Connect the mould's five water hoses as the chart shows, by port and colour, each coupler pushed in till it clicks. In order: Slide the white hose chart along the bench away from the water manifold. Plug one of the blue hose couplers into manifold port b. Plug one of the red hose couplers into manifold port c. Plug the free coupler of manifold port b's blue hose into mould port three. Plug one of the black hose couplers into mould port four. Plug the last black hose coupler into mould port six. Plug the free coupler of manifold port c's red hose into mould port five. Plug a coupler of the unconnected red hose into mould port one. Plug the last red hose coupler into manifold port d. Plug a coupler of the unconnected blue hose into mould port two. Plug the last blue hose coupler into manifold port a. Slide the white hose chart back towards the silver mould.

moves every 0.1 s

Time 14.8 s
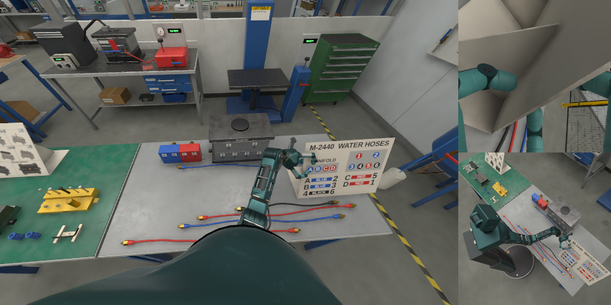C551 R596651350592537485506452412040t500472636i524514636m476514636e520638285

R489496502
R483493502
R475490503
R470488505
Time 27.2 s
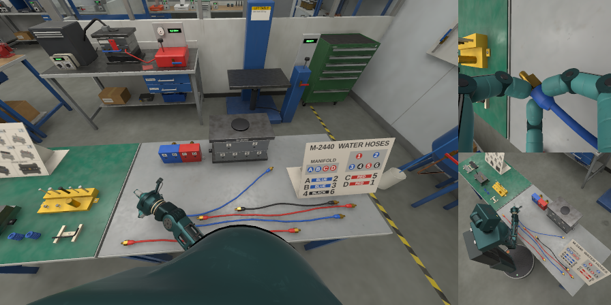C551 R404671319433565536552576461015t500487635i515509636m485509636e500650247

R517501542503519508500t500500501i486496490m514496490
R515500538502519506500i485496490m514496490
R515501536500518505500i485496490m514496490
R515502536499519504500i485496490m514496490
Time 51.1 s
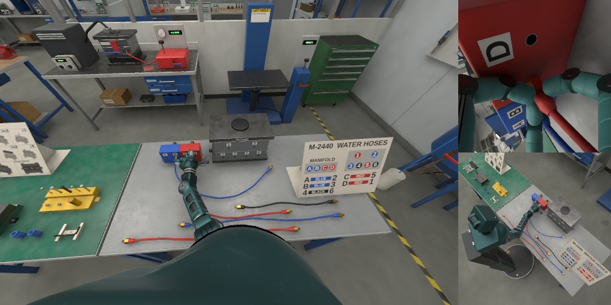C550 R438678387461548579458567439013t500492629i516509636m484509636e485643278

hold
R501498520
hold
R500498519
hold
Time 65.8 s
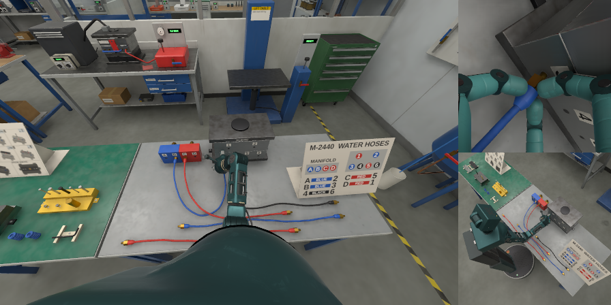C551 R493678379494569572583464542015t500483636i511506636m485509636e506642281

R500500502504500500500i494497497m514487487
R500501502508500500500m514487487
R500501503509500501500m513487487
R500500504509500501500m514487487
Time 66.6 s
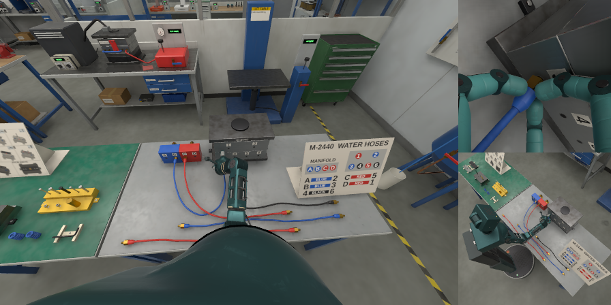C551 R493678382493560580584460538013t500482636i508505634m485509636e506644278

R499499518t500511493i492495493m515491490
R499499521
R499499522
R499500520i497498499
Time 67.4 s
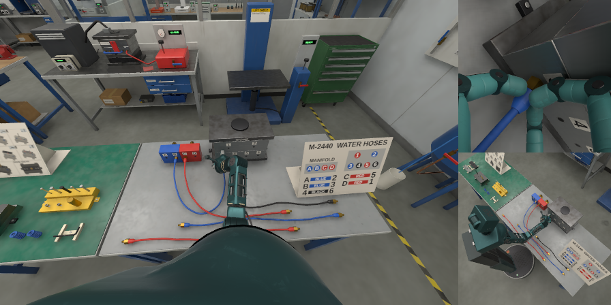C550 R492678386493560580584460538010t500482636i503502627m484509635e506643282

R499500518
R500500513
R500500507
R500500502
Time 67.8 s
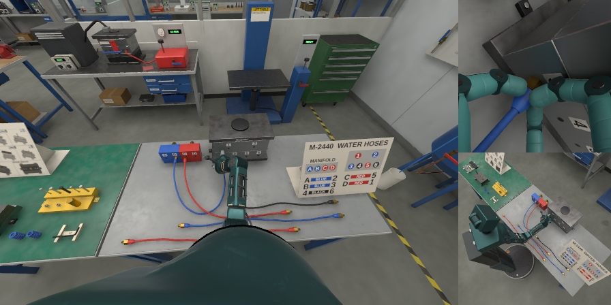C551 R492678384493559580584460537010t500482636i503502628m484509636e506643279

R501500497
R501501495i506503505
R501501494t500504497i503502502m506497496
Ri500500499m506497496
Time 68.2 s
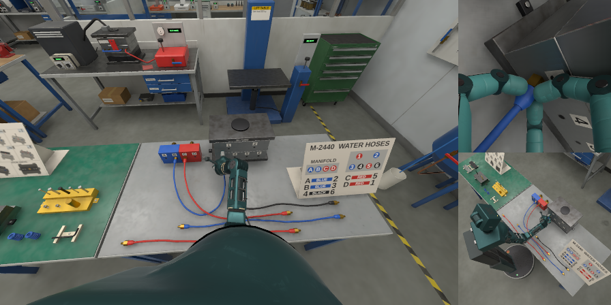C551 R493678381493559581584459537013t500483637i508504632m485509637e506644275

Rt500505496i500500501m507496495
Rt500506496i499500500m508496495
Rm509495494
R500500497500500500500t500505497m506497496
R500500499t500501499m502499499
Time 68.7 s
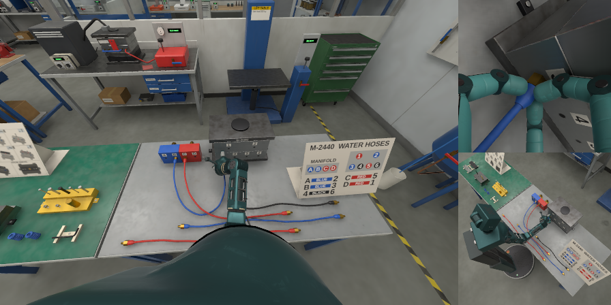C551 R493678381493559581584459537012t500483637i507504632m485509637e506644275

R500500500t500499500i501500500m499500500
R500500501t500498500i502501500m499501500
Rt500498500i503502500m498501500
Rt500497500i503502500m497502500
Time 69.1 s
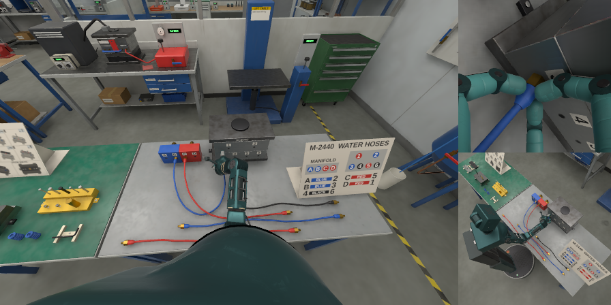C551 R493678382493559581584459537015t500481637i508505632m484509637e506644276

R500500499t500494500i509505502m494503500
R501498498t500494500i514508504
R501495496i516509505
R501487491i514508505
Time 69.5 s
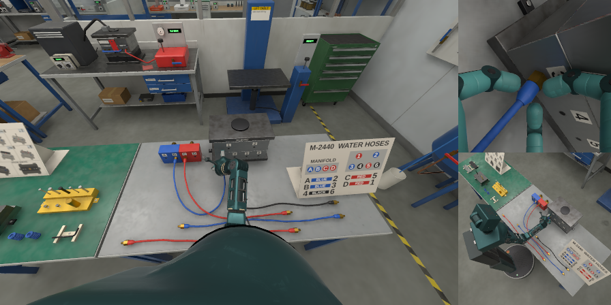C551 R493677380493559581584459537031t500474637i518511634m478512637e506645275

R501483489i512507504
R501489492t500501499i502501501
Ri496498500
Ri494497499
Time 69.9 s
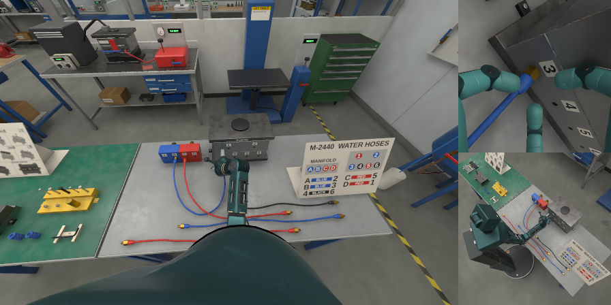C551 R493672377493559581584459537037t500475636i526515637m478513637e506645273

hold
hold
R501499500
R503492496499502502500
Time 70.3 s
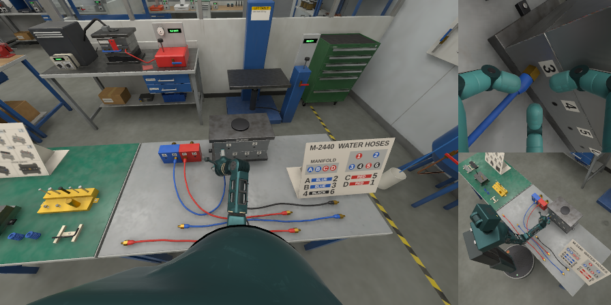C551 R493672377493559580584460537034t500475636i522513637m478513637e506645273

R506484489498504505500
R515483479494508513500
R523487470490512520500
R527494464489515524500
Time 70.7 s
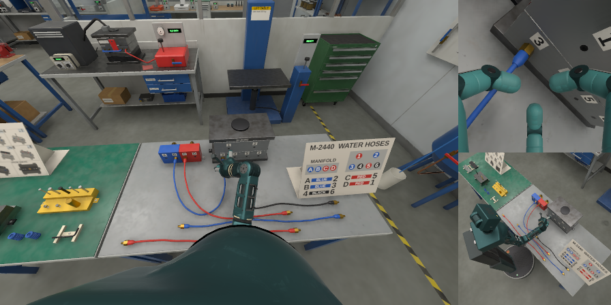C551 R501666366490565575595483527034t500475636i522513636m478513637e509647268

R528501463488516525500
R529506463488517525500
R528508464488517525500
R527508463488517525500
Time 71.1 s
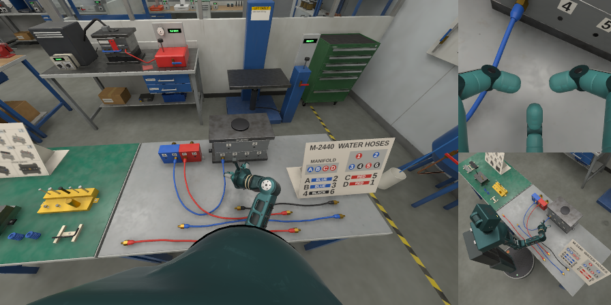C551 R513668350482573566597523501034t500475636i522513636m478513637e510649257

R528509463488517525500
R527509463488517524500
R526510464488517524500
R522511469490515521500
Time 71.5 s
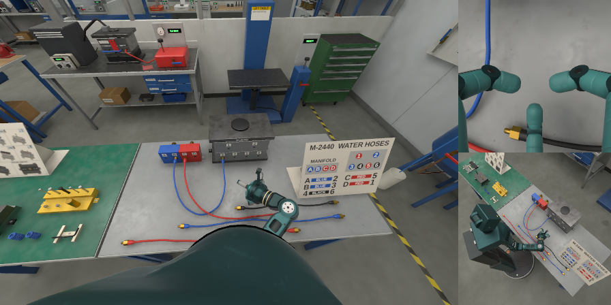C551 R524672334470574560579554472034t500475636i522513636m478513637e509650250

R518512476492512516500
R511512485495507510500
R505511493497503505500
R502507497
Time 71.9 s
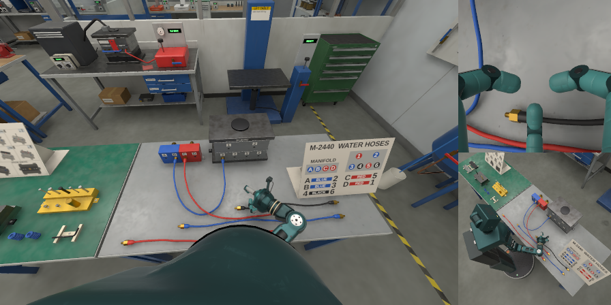C551 R528677328465574558568563461034t500475636i522513636m478513637e508650247

hold
R500501500
hold
R500502500
R499509495
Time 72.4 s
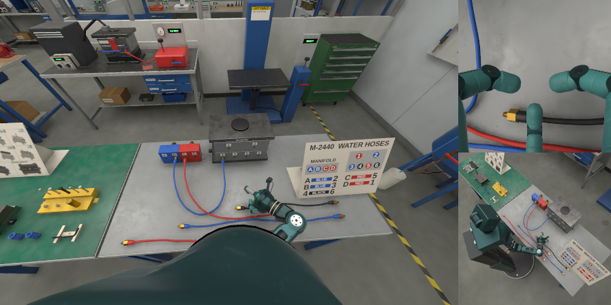C551 R528678327465574558568562461034t500475636i522513636m478513637e508650247

R499516491500501500500
R500519493
R500517497
R500512500
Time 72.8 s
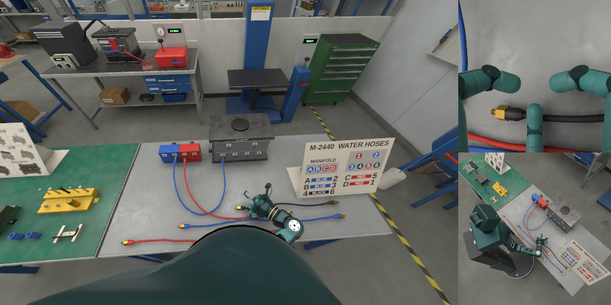C551 R528685325465574558568562461034t500475636i522513636m478513637e506650246

R500508502
R500504509
R499501516500500499500
R499501520
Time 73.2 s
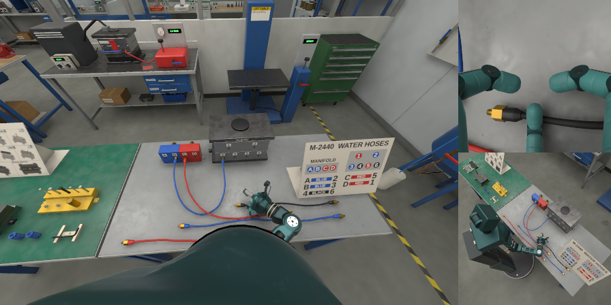C551 R527687328466574558568562461034t500475636i522513636m479512636e508650248

R499501521
R498501520
R498501520
R498501520
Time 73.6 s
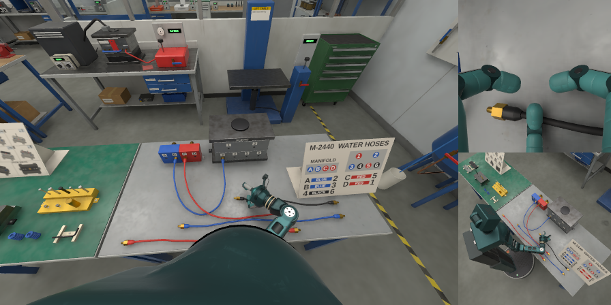C551 R527687338466574557568562461033t500475636i522513636m479512636e511650251

R498501520
R499501521m498501501
R499501521m498501502
R498502521
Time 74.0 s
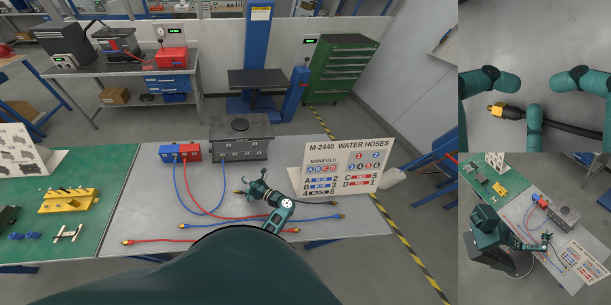C551 R526686345466574557568562461034t500475636i522513636m479512636e514649256

R498501519
R499498511
R499493504
R499487500
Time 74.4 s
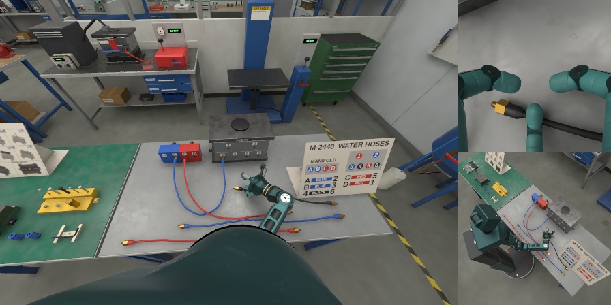C551 R526684349466574558568562461035t500475636i522513636m477513638e515648258

R500484499
R500489499m501500499
R500495500
R500499501
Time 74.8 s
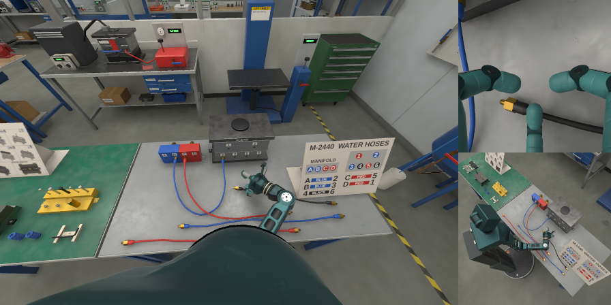C551 R526680349466574558568562461034t500475636i522513636m478513637e515648258

hold
hold
hold
R500498500
R500491500e500491500
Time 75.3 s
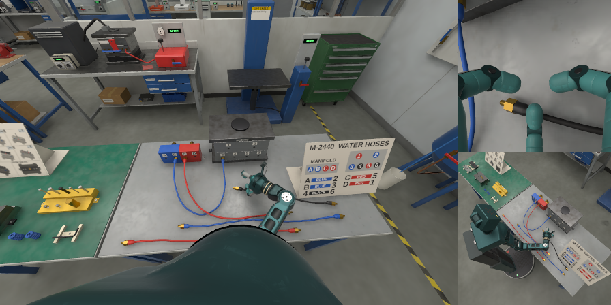C551 R526680349466574558568562461034t500475636i522513636m478513637e515648258

R500483500e500482500
R500477500e500478500
R500476499e500479500
R500479499e500480500
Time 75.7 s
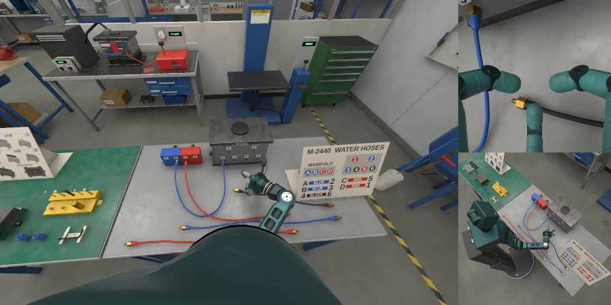C551 R526679349466574558568562461034t500475636i522513636m478513637e515648258

R500486500e500481500
hold
hold
hold
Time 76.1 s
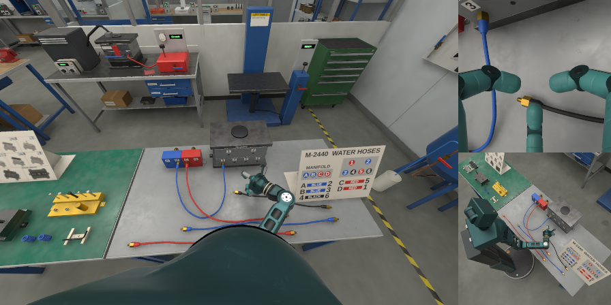C551 R526681349466574558568562461034t500475636i522513636m478513637e515648258

hold
R500498500
R500494498499498501500
R500492495497495502500
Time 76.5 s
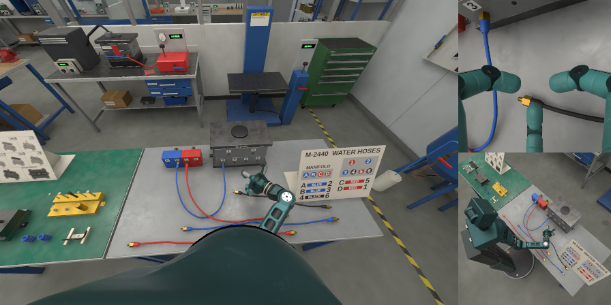C551 R526680349465574557568562461034t500475636i522513636m478513637e516648259

R499501491494489503500
R496514489491482504500
R494521488489479505500
R493522488489480506500
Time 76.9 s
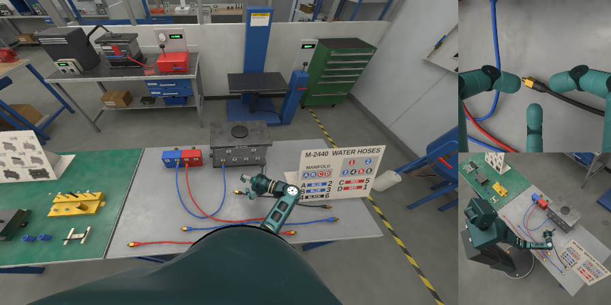C551 R524684344449577538573562470034t500475636i522513636m478513637e523645267

R493519490490484505500
R493516492493488503500
R494513495496492501500
R496510498
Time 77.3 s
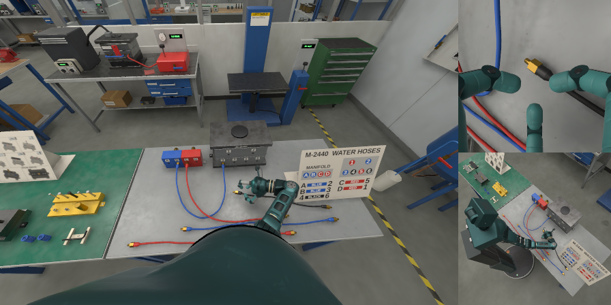C551 R521691340440577519574563478034t500475636i522513636m478513637e529640275

hold
R500501500
hold
hold
R490510503500500501500
